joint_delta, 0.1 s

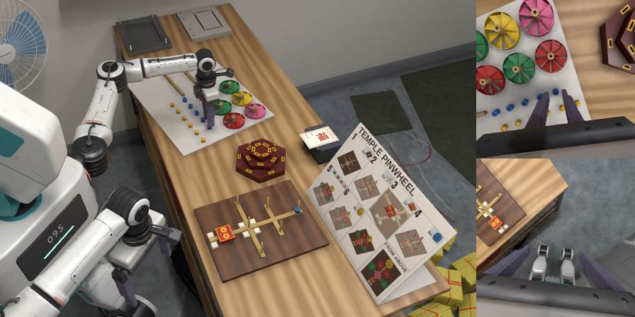R joints 121 7 -88 86 -59 98 -98, 372 32 236, 0 0 -100, 0 -100 0, 128. L joints 77 119 -82 77 97 -88 6, 132 734 51, 0 0 -100, 74 -67 0, 33. Torso joints 259. Base. Camera 782 -337 1160, -31 62 -73, 90 44 0

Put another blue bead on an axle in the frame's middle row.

L502497485499501513500500 B500500500
